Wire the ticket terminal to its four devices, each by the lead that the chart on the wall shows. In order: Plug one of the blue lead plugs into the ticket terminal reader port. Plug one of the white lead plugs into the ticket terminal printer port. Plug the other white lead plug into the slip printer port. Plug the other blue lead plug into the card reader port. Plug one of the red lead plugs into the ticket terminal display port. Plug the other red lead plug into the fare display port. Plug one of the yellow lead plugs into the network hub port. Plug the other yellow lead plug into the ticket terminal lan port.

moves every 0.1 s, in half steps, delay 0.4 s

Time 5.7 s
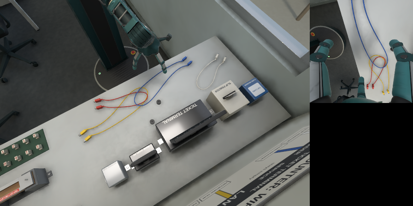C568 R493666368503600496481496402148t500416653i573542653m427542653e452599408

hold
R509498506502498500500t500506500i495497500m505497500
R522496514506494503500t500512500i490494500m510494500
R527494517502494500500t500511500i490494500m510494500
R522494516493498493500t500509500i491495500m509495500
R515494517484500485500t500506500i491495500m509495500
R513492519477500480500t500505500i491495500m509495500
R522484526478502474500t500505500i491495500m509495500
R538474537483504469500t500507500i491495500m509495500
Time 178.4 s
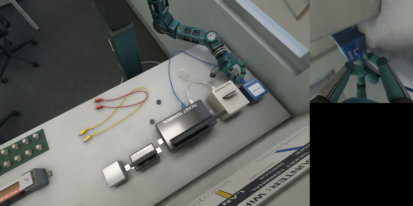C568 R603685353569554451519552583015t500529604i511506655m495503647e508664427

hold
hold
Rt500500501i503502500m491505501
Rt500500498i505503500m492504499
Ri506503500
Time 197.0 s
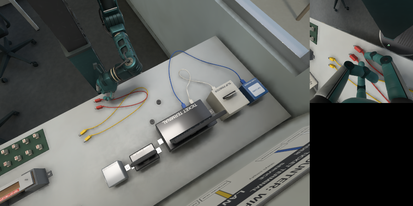C568 R430685334449585485581553525026t500529606i515509653m484509652e450640408

R494516499
R498512500
R500506498
Ri501501500
R500502500i502501500
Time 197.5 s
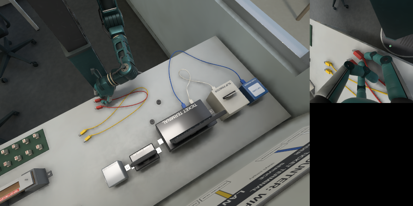C568 R426692332450585484581553525026t500529606i515509653m484509652e450640409

Ri503502500
Ri492496499m509495499
Ri485492493m514492493
hold
hold
Rm509495495
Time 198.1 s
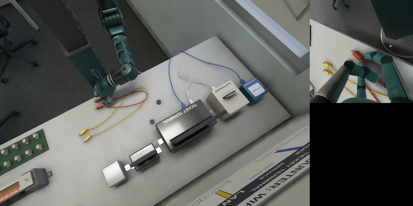C568 R426692332450585484581553525026t500529606i515509652m485508652e450640408

hold
Rt500500498i491496495
hold
hold
hold
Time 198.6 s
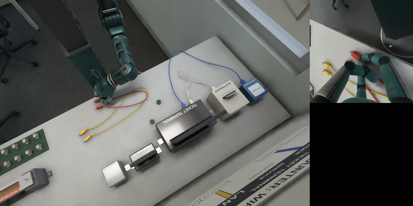C568 R426692332450585484581553525017t500529606i509505650m491505650e450640408

R500492500
R500484500
R500478500
R500476500
R500484500
hold
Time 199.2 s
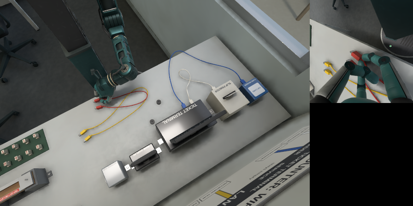C568 R426691332450585484581553525017t500529604i509505650m491505650e450640409

hold
hold
Rt500500499i484491489m508495500
hold
Rt500500501
Rm511493496
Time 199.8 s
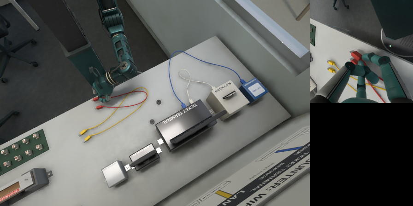C568 R426688332450585484581553525017t500529604i509505650m491505650e450640409

Rt500500502m513492494
Rt500500502
hold
hold
hold
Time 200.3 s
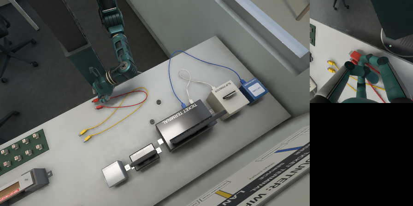C568 R426688332450585484581553525015t500529605i504502647m488507656e450640409

R500484500
R502466500
R510456500502496502500
R518452499503488505500
R527458499507480505500
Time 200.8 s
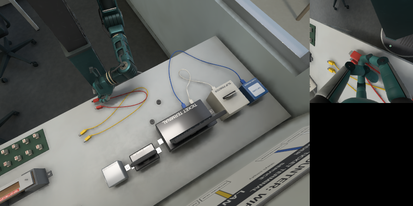C568 R426686332450585484581553525015t500529607i504502647m488507656e450640409

R535466496509474508500
R540474495509470508500
R541482495508466510500
R541486495508466510500
R541490495510466512500
